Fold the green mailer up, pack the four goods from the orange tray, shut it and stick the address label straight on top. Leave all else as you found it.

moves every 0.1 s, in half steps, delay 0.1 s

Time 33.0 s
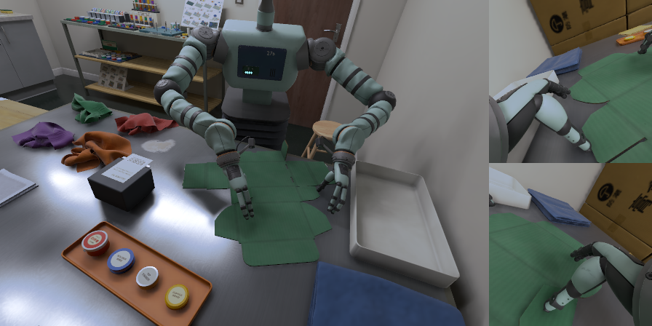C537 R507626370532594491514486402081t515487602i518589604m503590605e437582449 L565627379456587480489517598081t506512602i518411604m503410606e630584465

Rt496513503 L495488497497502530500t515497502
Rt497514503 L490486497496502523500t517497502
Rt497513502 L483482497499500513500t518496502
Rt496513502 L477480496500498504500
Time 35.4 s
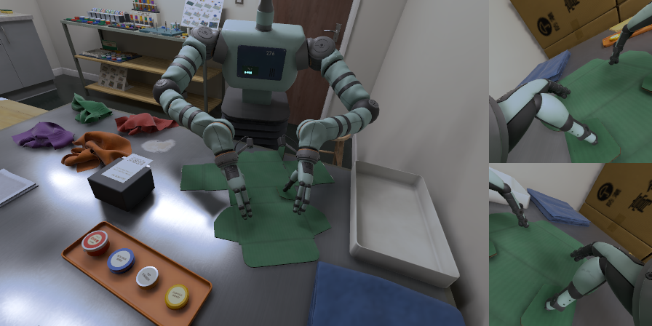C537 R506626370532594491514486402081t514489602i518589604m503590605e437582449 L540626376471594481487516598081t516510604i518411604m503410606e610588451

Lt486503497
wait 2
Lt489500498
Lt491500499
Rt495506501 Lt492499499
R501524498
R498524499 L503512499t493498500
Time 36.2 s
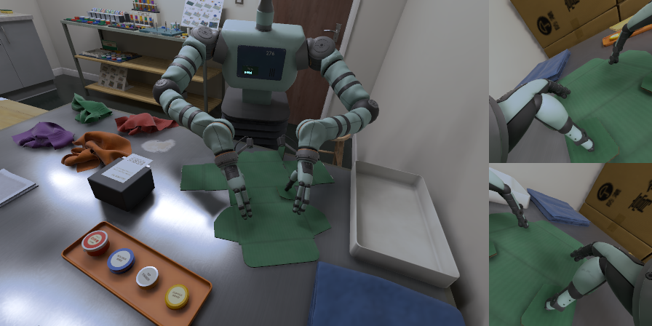C537 R506626370532594491514486402081t514489602i518589604m503590605e437582449 L540626376471594481487515598081t510513602i518411604m503410606e610588451

R496524500491504500500 L500512500496504500500
R491524504491506500500 L496512500496506500500
R487524507492508498500 L489512499497506498500t494497500
R482524508493508501500 L484514500497508498500
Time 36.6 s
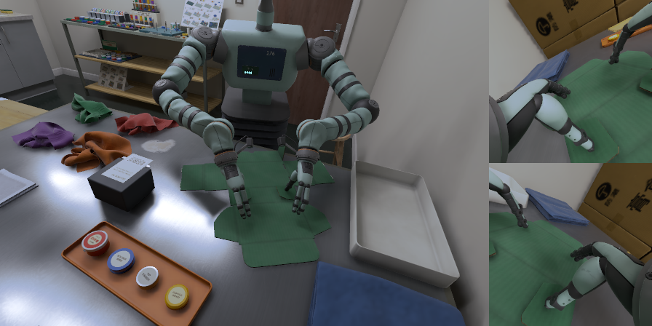C537 R505626370532594490512486402081t516491603i518589604m503590605e436583450 L539626376470594482489516598081t509513602i518411604m503410606e610588451

R478524511493508501500 L481514501496508500500t498496501
R474524513493510501500 L479514500496510500500
R474522513493510501500 L477514501496510500500t504495502
R473522515495510502500t488497499 L473514503495510502500t508495503
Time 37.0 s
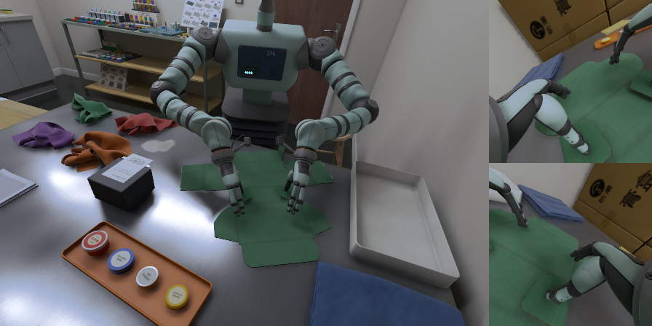C537 R501626373532594487504485401077t521500604i518589604m503590605e431586453 L536626376470594484497515599081t501513601i518411604m503410606e608587449

R471522516495510502500t487495499e479516518 L473516503495508502500t512494504
R473520515495508502500 L471516502495508502500t516494505
R474518513496506503500 L470516504496506503500t519493505
R478520511496506503500t486493499 L476514502495504504500t519491506
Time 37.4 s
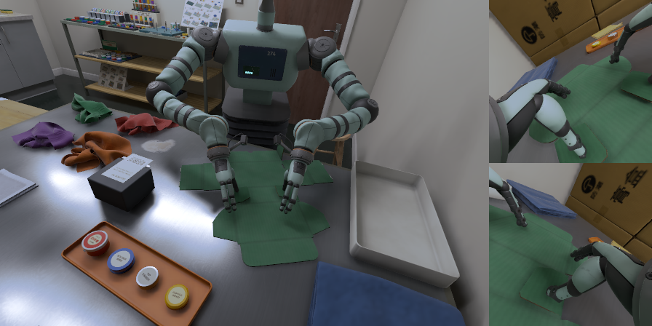C537 R497626376531594484498484401074t521503604i518589604m503590605e428587455 L532626377470594487504515599081t498514599i518411604m503410606e607586448

R482520511496506503500 L480512503494502503500t520489506
R488520509t486493499 L484512500495500502500t522488506
L487512499496500503500t523487505
R493522501497500501500 Lt522486504
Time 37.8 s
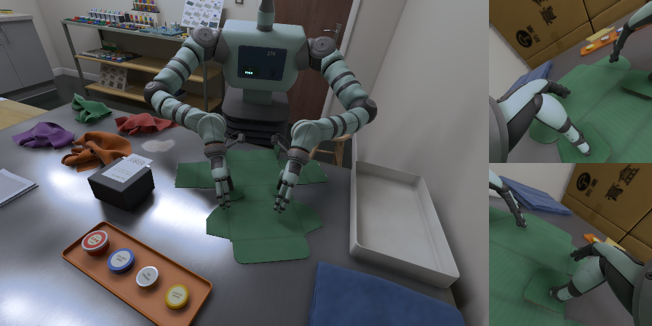C537 R494626378530594482494483402073t516504604i518589604m503590605e425587457 L529626377469594488508515598081t506514601i518411604m503410606e605586448

Lt522485504
Lt519485503
hold
Lt512485503
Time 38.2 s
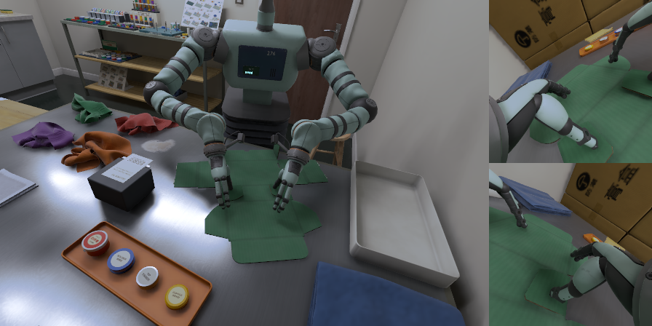C537 R494626378530594483494484402073t516504604i518589604m503590605e425587457 L529626377469594489509515598081t519513603i518411604m503410606e605586448

Lt509485503
Lt506485503
Lt504486503
L492514498t502487503
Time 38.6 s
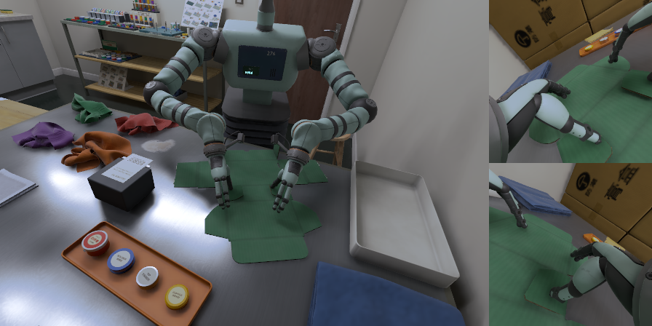C537 R494626378530594483494484402073t516504604i518589604m503590605e425587457 L529626377468594488509515598081t523510603i518411604m503410606e605586448

Lt501488503
Lt499489503
Lt496490503
Lt497491502
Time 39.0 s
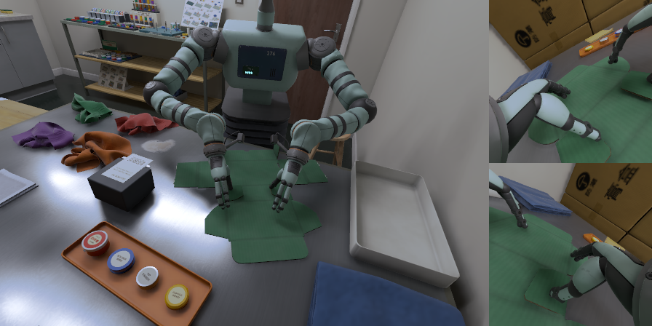C537 R494626378530594483494484402073t516504604i518589604m503590605e425587457 L528626377468594488508515599081t524508604i518411604m503410606e605586448

Lt495491502
Lt494492502
Lt493492502
Lt492492502
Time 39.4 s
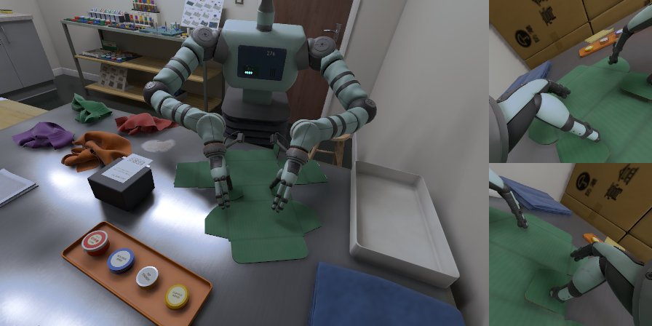C537 R494626378530594483494484402073t516504604i518589604m503590605e425587457 L528625377468594488508515599081t522509604i518411604m503410606e605586448

Lt490493502
Lt489493502
Lt487493501
R496516500 L504510497t486493501
R497506496 L514500496t484494501
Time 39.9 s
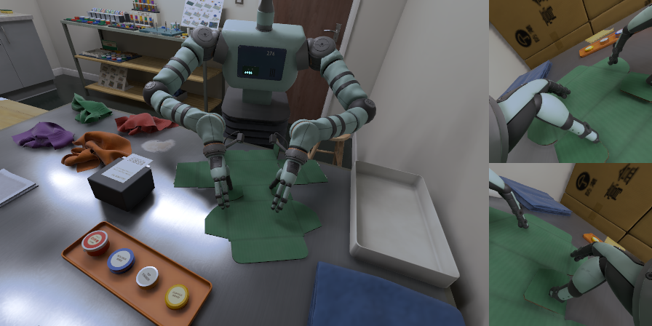C537 R493626378531594483494484402073t517504604i518589604m503590605e425587457 L527626377467594488507515599081t520508604i518411604m503410606e605587448

R501498487497492501500 L518492496495490502500t485494500
R509494473497476498500 L512490502495476504500t487496500e501512507
R512484475497470494500 L514482508496472507500t493499499
R510470490497474489500t498500500 L525472509497478510500t498501499
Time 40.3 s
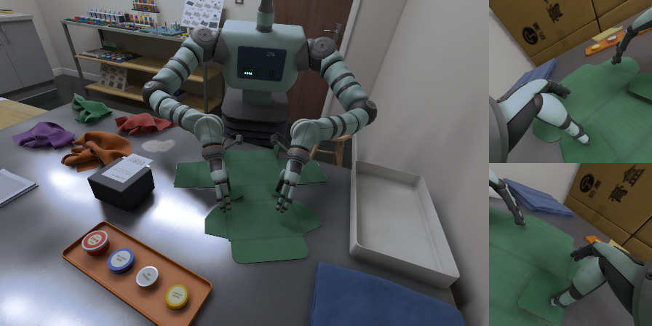C537 R495625373533593486504484401081t507496603i518589604m503590605e426583454 L530624377467593483495516599080t504504604i518411604m503410606e606588449

R500460500498484492500t501500500 L538466510498488508500t500503499
R486456501t504497501 L550464510t502504499
R464466498500500504500t506495501 L561470509500498496500t506505500
R437480494498502515500t505495500 L572484511503496483500t507505500
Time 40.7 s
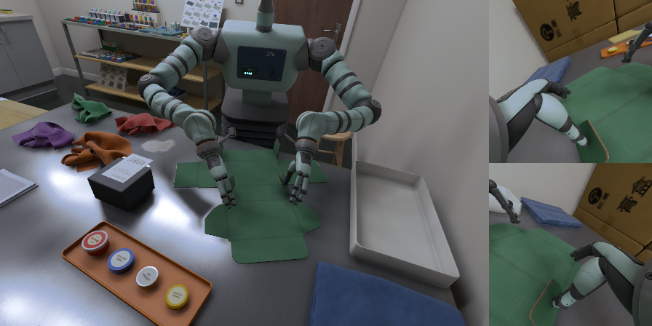C537 R494618372538592489513482402081t508495603i518589604m503590605e423579454 L538618378465591479487517598081t504506603i518411604m503410606e613587452

R436490512500504521500t503497500 L558492528504498477500t507504500e534470510
R462498547504506521500 L523496557509502480500t505502500
R480500572507508520500 L499498575513504482500
R487498580509508521500 L492500580513504482500
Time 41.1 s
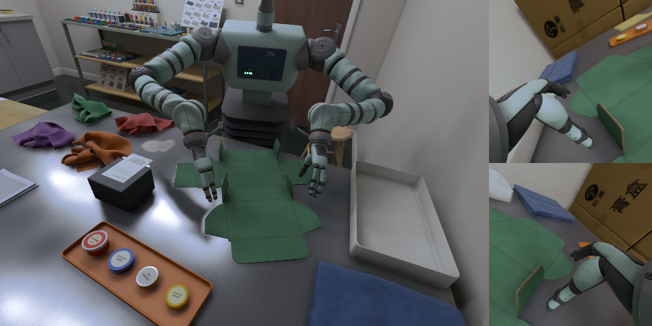C537 R482616378524597489512486402081t512490603i518589604m503590605e414574458 L549615387479596483488515598081t512511603i518411604m503410606e621581455

R489500581510508519500 L492500580513504482500
R488500578510508519500e481480510 L492500580513504482500
R488500578510508519500 L490500579514504483500
R488500578510508519500 L490500579514506483500
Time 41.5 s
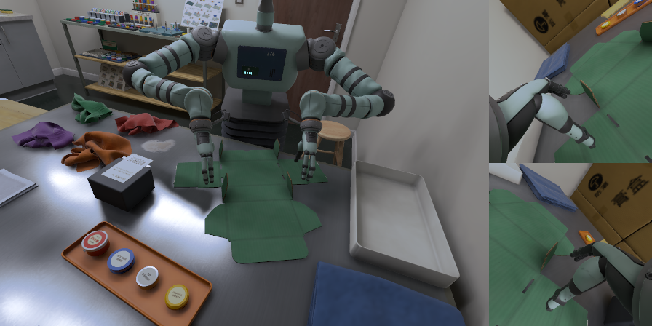C537 R479616395508599493507493401081t512490603i518589604m503590605e409570461 L548616405492599492493508599081t513511603i518411604m503410606e621580454

R491500561510506515500 L492500562511504485500
R497498530 L497498530
hold
hold
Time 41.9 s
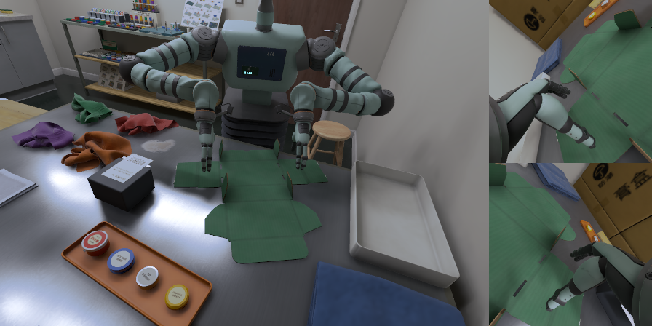C537 R477616405500600498504498400081t512490603i518589604m503590605e408568462 L547616415500600498495502600081t513511603i518411604m503410606e620579453

hold
hold
L498498503
R501498503
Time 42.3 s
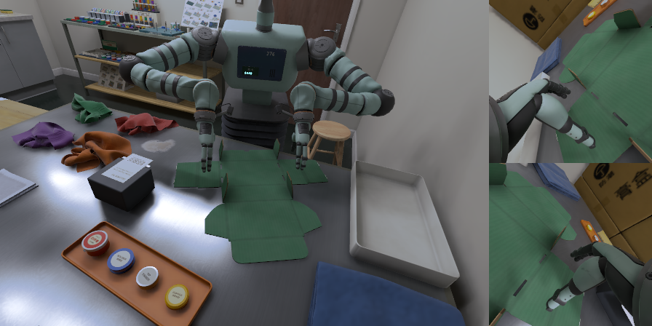C537 R477616405500600498504498400081t512490603i518589604m503590605e408568462 L547616415500600498495502600081t513511603i518411604m503410606e620579453

hold
L499498502
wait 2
R500538504 L500538504
R502572505 L502572505
